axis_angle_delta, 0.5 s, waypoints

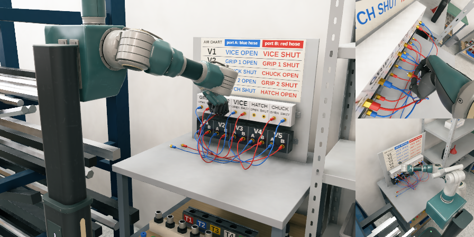R 638 -119 187, 22 13 -97, 0 -99 -14, 1, tips 18 34 106, 19 56 108, 7 45 63, -10 43 56, -22 42 51. Base. Camera -649 -842 562, 78 57 -26, 59 -80 0

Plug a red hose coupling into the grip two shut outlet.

position: 3.4 0.0 0.0; rotation: 0.01 0.11 -0.99 1.0; gripper: 0.0; thumb: 0.1 0.6 -0.2; index: 0.1 -0.7 -0.4; middle: 0.0 0.0 0.0; ring: 0.0 0.0 0.0; little: 0.1 -0.1 0.0
base: 0.0 0.0 0.0
